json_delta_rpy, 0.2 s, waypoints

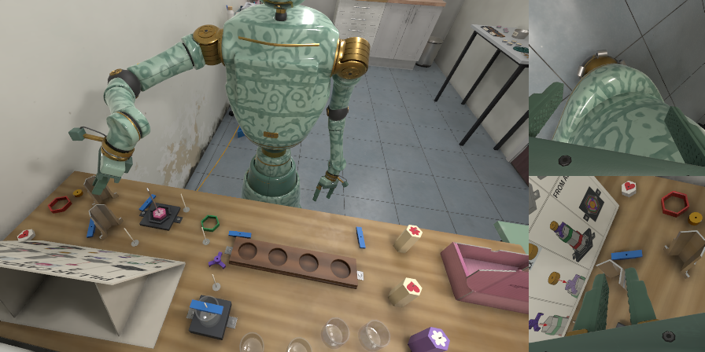R 586 -401 1017, 36 -53 -77, -83 -55 0, 20. L 39 289 473, 39 -18 -90, 61 -68 40, 110. Base. Camera 931 103 1522, -68 -11 -72, -18 98 3

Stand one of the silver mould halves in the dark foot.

{"right": {"position": {"x": 2.8, "y": -6.0, "z": -1.8}, "rotation": {"roll": -0.2, "pitch": 0.0, "yaw": -8.9}, "grip": 0.19}, "left": {"position": {"x": 0.0, "y": -0.1, "z": -0.3}, "rotation": {"roll": -0.2, "pitch": -0.4, "yaw": 0.1}}, "base": {"forward": 0.0, "left": 0.4, "turn_left": 0.0}}
